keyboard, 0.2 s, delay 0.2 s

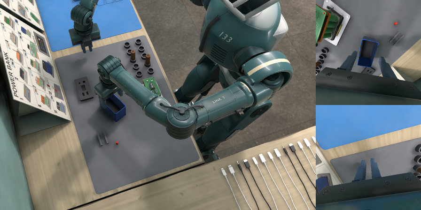R -209 1389 989, 0 100 1, 94 -1 33, 15. L -93 1330 730, 0 100 0, -73 0 -68, 65. Base. Camera 1432, 5 88 47, 100 -6 0

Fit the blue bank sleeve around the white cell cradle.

-
